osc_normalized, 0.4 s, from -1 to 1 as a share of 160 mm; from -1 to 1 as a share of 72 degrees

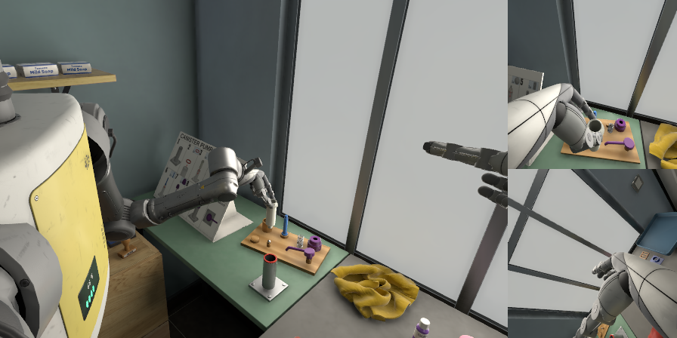R 606 -79 1451, -4 100 -9, 91 -1 -41, 104, tips 9 -10 133, 25 112 135, 7 113 135, -11 113 131. L 535 460 1091, 52 -22 -82, -40 -92 -1, 14, tips 15 -29 134, 17 -70 135, 7 -48 68, -11 -46 60. Base. Camera 238 -372 1598, 25 88 -41, 97 -26 4

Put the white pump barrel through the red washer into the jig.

[0.000, 0.000, 0.000, 0.000, 0.000, 0.000, -1.00, 0.000, 0.000, 0.000, 0.000, 0.000, 0.000, 0.000, 0.000, 0.000, 0.000, 0.000, 0.000, -0.145, -0.499, 0.038, -0.004, -0.001, -0.195, 1.00, 0.000, 0.000, 0.000, 0.000, 0.000, 0.000, 0.000, 0.000, 0.000, 0.000, 0.000, 0.000, 0.000, 0.000, 0.000]
